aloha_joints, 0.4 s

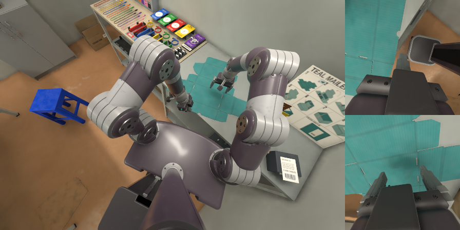R joints -12 42 14 84 -2 35 14, 529 -89 82, 9 1 -100, 0 -100 -1, 94. L joints -16 -10 68 105 75 20 -146, 308 42 68, 9 -37 -92, -100 -3 -8, 0. Torso joints 750. Base. Camera -6 22 740, 33 14 -93, 39 -92 0
[-0.273, -0.180, 1.195, 1.835, 1.309, 0.354, -2.540, 0.00, -0.217, 0.731, 0.250, 1.465, -0.026, 0.603, 0.240, 1.00, 0.750, 0.000, 0.000, 0.000]

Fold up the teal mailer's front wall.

[-0.272, -0.183, 1.152, 1.870, 1.282, 0.356, -2.513, 0.00, -0.218, 0.704, 0.267, 1.458, -0.026, 0.620, 0.239, 1.00, 0.718, 0.000, 0.000, 0.000]
